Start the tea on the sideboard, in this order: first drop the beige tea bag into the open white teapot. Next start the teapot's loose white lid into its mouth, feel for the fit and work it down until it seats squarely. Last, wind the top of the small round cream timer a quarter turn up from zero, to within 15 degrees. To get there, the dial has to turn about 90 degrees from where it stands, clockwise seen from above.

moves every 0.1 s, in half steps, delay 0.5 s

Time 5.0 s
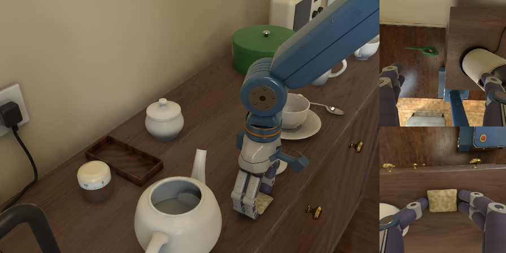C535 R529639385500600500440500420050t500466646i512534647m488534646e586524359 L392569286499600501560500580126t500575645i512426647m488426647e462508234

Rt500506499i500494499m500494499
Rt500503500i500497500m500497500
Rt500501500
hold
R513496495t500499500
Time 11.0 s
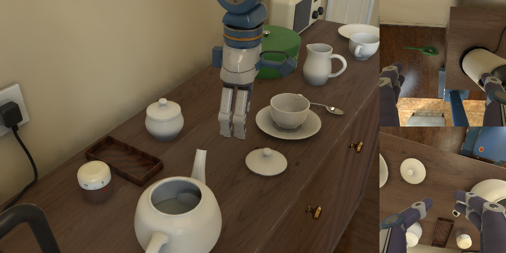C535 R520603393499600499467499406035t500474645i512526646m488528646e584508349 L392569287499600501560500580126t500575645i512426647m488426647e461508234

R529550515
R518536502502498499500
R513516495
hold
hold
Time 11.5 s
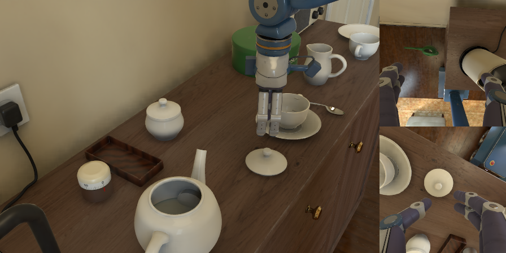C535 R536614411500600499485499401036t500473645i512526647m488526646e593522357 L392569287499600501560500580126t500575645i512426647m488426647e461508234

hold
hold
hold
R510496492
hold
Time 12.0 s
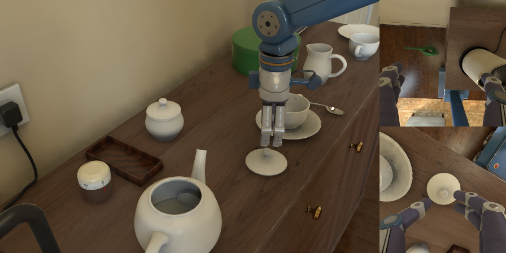C535 R538623414500600500489500401036t500473645i512526647m488526646e592526360 L392569287499600501560500580126t500575645i512426647m488426647e462508234

hold
R510496494
hold
hold
R510510494t500504500i500496500m500496500
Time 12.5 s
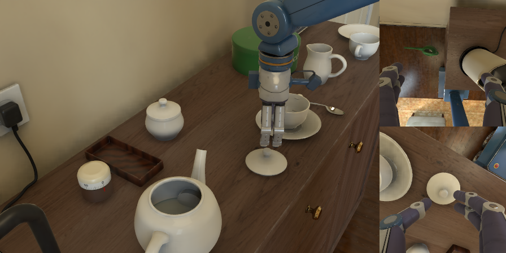C535 R538623414500600500489500401036t500473645i512526647m488526646e592526360 L392569287499600501560500580126t500575645i512426647m488426647e462508234

R510526492
R510536492t500504500m500496500
R510536494i500497500
R510528494t500499500i500499500m500501500
R510518494t500503499i500497499m500498499
Rt500499500i500499500m500501500
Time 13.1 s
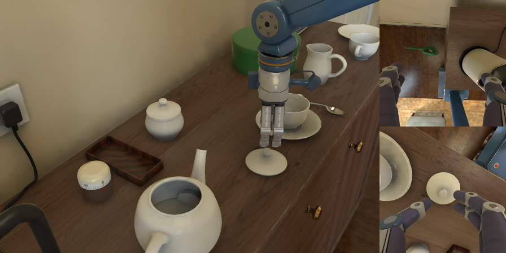C535 R538624414500600500489500401035t500473645i512525647m488526646e591526360 L392569287499600501560500580126t500575645i512426647m488426647e462508234

R510498494t500503500i500498500m500498500
Rt500505499i500496499m500496499
hold
Rt500503501i500496501m500496501
Rt500502501i500497501
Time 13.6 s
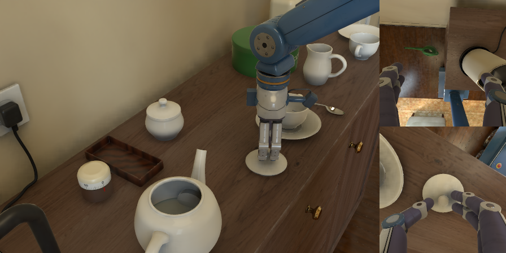C535 R537632413500600499489499401028t500477645i512521647m488523646e587529361 L391569287499600501560500580126t500575645i512426647m488426647e462508234

Rt500502501i500497501m500498501
Rt500504500i500495500m500495500
Rt500504500i500495500m500495500
Rt500499500i500499500m500495500
Rm500495500
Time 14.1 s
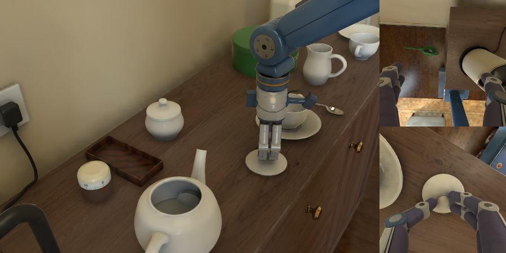C535 R537633414500600499489499401019t500482644i512517646m488519645e587529362 L392569287499600501560500580126t500575645i512426647m488426647e462508234

Rm500494500
Rt500504499i500496499m500498499
Rt500511496i500492497m500495497
Rt500512496i500492497
Rt500511496i500492497m500494497
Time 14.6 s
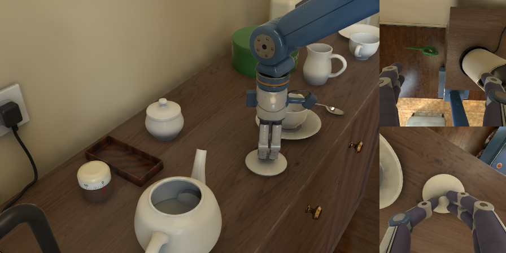C535 R537633414500600499489500401013t500484646i512514647m488514647e587529362 L392569287499600501560500580126t500575645i512426647m488426647e462508234

Rt500511496i500491496m500493497
hold
hold
R510474492
R509450490
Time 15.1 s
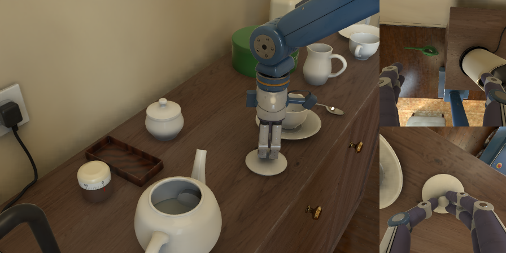C535 R537633414500600499489499401010t500485645i512513647m488511646e587529362 L392569287499600501560500580126t500575645i512426647m488426647e462508234

R504426483
R498412477i500490496
R487404466t500513495i500489496m500491497
R477408455497500499500t500514494i500487495m500490496
R465418443t500515494
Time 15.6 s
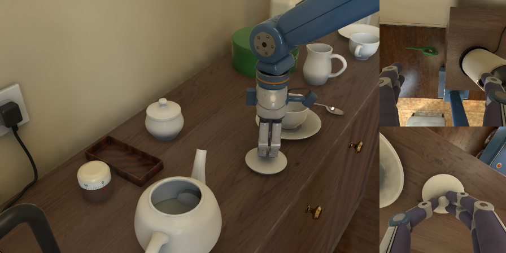C535 R537630414500600500489500401010t500485645i512513646m488511646e588528361 L392569287499600501560500580126t500575645i512426647m488426647e462508234

R456432435496502500500
R447444428
R444456425
R437466419498500501500
R436476417
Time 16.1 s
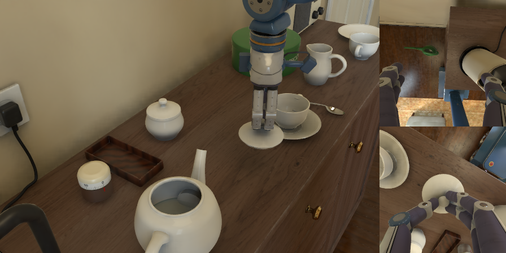C535 R532609407500600500489500401009t500486645i512513646m488511646e592519356 L392569287499600501560500580126t500575645i512426647m488426647e462508234

R434482418
R434488418497500503500
R434494418
R435500420
R444512432
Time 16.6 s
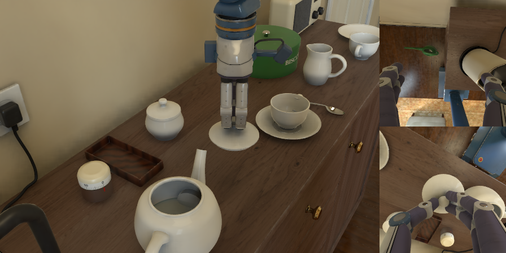C535 R516597389501600498489499401009t500486645i512513647m488511646e581504346 L392569287499600501560500580126t500575645i512426647m488426647e462508234

R456522446
R474528465496500501500
R488526481
R498514494
hold
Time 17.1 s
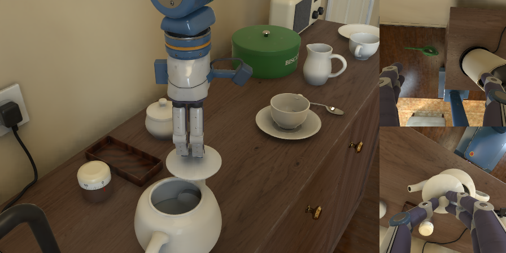C535 R499596369500600498489498401009t500486645i512513647m488511646e561494329 L392569287499600501560500580126t500575645i512426647m488426647e462508234

R504498499
hold
hold
R503502503
R504506505
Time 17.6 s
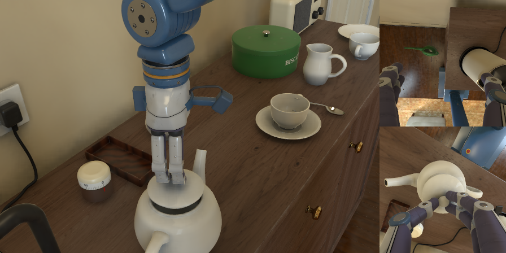C535 R493601362500600496489496401009t500486645i512513647m488511646e551494324 L392569287499600501560500580126t500575645i512426647m488426647e462508234

R505508502
R504508499i500486494
R504510499
R504510499
R506510498
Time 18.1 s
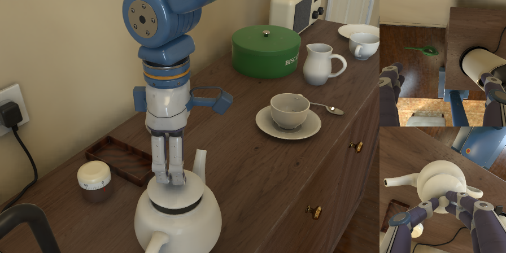C535 R493602363500600496489496401009t500486645i512513647m488511646e551494324 L392569287499600501560500580126t500575645i512426647m488426647e462508234

R504510499
R504510499
R504508499
R504498499
hold
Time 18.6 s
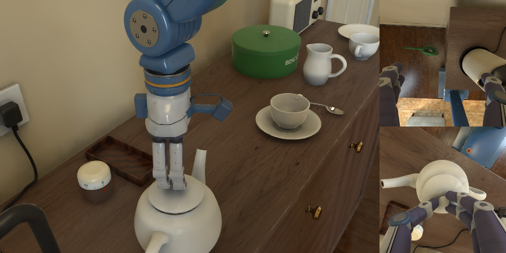C535 R493605363500600496489496401009t500486645i512513647m488511646e550495326 L392569287499600501560500580126t500575645i512426647m488426647e462508234

hold
hold
hold
hold
Rt500508497i500491497m500494498
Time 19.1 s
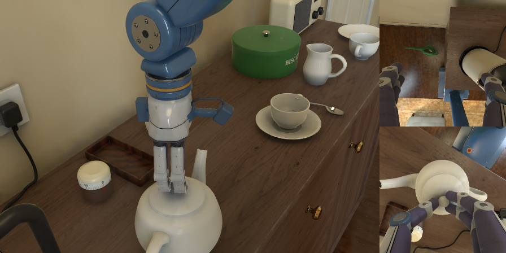C535 R493606363500600496489496401009t500486645i512513646m488511646e549496326 L392569286498600501560500580126t500575645i512426647m488426647e462508234

Rt500501500i500498500m500499500
R504500500t500498500i500502500m500502500
Rt500496500i500504500m500504500
Rt500494500i500507500m500508500
Rt500493500i500507500m500509500
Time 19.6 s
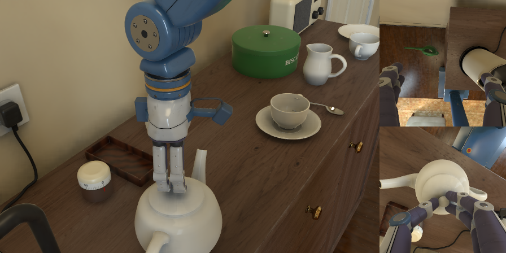C535 R493606363500600496489496401009t500486645i512513646m488511646e549496326 L392569287499600501560500580126t500575645i512426647m488426647e462508234

Rt500496500i500504500m500508500
Rt500499500m500503500 L510502492
hold
Rm500499500
hold
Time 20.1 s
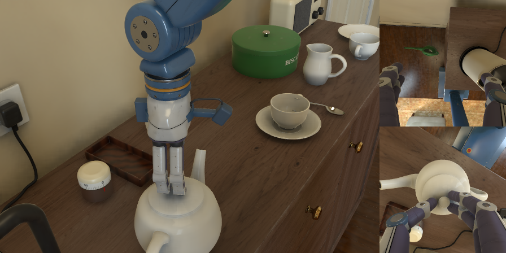C535 R493606363500600496489496401019t500481645i512518647m488517646e549496326 L391569287499600501560500580126t500575645i512426647m488426647e462508234

hold
hold
hold
hold
R506496498
hold
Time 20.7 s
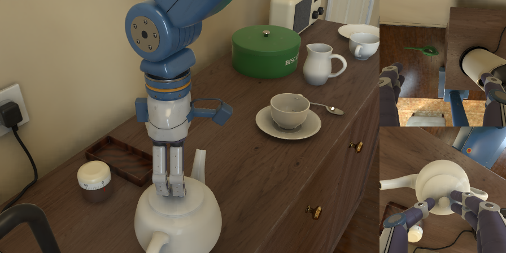C535 R493606363500600496489496401025t500479645i512521647m488521646e549496326 L392569287499600501560500580126t500575645i512426647m488426647e462508234

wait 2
R496480506t500490500i500510500m500509500
R485462516501498502500t500478500i500522500m500521500
R460460535502494506500t500476500i500524500m500524500
R440476551503492507500
R426494565504490509500
R419508569502488510500
R421520567502486512500
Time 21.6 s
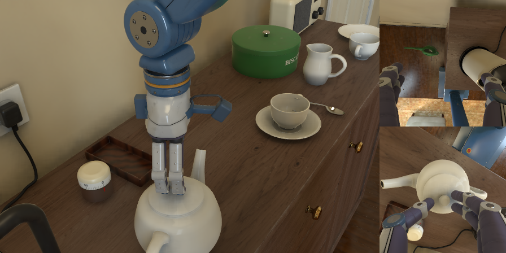C535 R492604364500600496489496401033t500474645i512525647m488524646e550496326 L392569287499600501560500580126t500575645i512426647m488426647e462508234

R421526567502486512500
R426532565504488511500
R432544558502488512500
R449560541501490508500
R469572525500492504500
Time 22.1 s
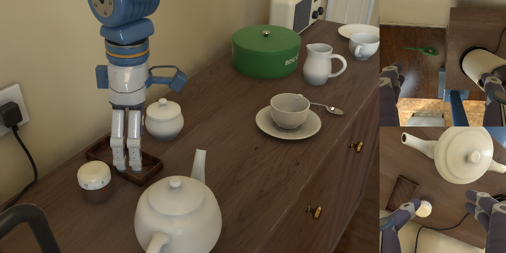C535 R475601379493600497498497400075t500454645i512545647m488545646e541503330 L391569287498600501560500580126t500575645i512426647m488426647e462508234

R488562509499496503500
R502544499
R513526489
hold
R521512481
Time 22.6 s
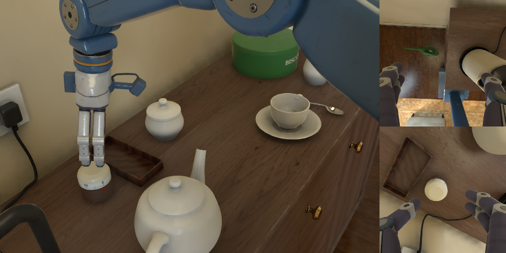C535 R456612393487599496509497400075t500453645i512546647m488546646e526527340 L391569287498600502560500580126t500575645i512426647m488426647e462508234

hold
hold
hold
R526532477t500503500i500499500m500498500
R525550475t500508500i500495500m500494500
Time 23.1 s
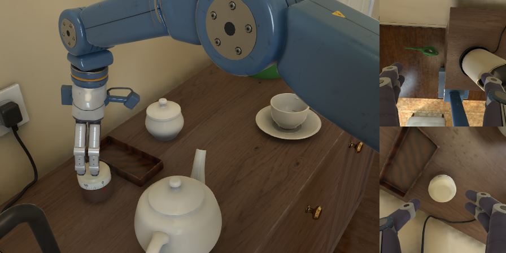C535 R453618396484599497510499401075t500453645i512546647m488546646e523537342 L392569287498600501560500580126t500575645i512426647m488426647e462508234

R525562475t500503500i500498500m500497500
R524562478t500509499i500492499m500492500
R524554478t500498500i500499500m500501500
R524542478m500501500
R525528475
Ri500502500
